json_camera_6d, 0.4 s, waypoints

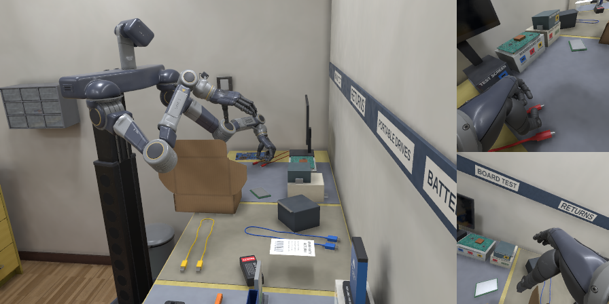R 45 -136 1382, 43 76 49, 89 -26 -38, 96, tips 15 -12 123, 21 106 124, 4 106 125, -13 107 122, -28 104 102. L 183 50 1911, -23 97 0, -72 -17 67, 11, tips 17 -28 106, 17 -66 108, 6 -43 74, -10 -40 66, -22 -39 60. Base. Camera 656, -6 -95 -30
{"right": {"position": [0.045, -0.136, 1.382], "rotation": [0.157, -0.593, 0.790, 0.888, -0.264, -0.376], "gripper": 0.096, "thumb": [0.015, -0.012, 0.123], "index": [0.021, 0.106, 0.124], "middle": [0.004, 0.106, 0.125], "ring": [-0.013, 0.107, 0.122], "little": [-0.028, 0.104, 0.102]}, "left": {"position": [0.183, 0.050, 1.911], "rotation": [-0.656, -0.159, -0.738, -0.719, -0.167, 0.675], "gripper": 0.011, "thumb": [0.017, -0.028, 0.106], "index": [0.017, -0.066, 0.108], "middle": [0.006, -0.043, 0.074], "ring": [-0.010, -0.040, 0.066], "little": [-0.022, -0.039, 0.060]}, "base": [0.000, 0.000, 0.000]}

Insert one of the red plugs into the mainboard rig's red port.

{"right": {"position": [0.045, -0.136, 1.382], "rotation": [0.157, -0.593, 0.790, 0.888, -0.265, -0.376], "gripper": 0.096, "thumb": [0.015, -0.012, 0.123], "index": [0.021, 0.106, 0.124], "middle": [0.004, 0.106, 0.125], "ring": [-0.013, 0.107, 0.122], "little": [-0.028, 0.104, 0.102]}, "left": {"position": [0.184, 0.079, 1.919], "rotation": [-0.656, -0.158, -0.738, -0.719, -0.166, 0.675], "gripper": 0.012, "thumb": [0.017, -0.028, 0.106], "index": [0.017, -0.066, 0.108], "middle": [0.006, -0.044, 0.075], "ring": [-0.010, -0.040, 0.065], "little": [-0.021, -0.039, 0.060]}, "base": [0.000, 0.000, 0.000]}
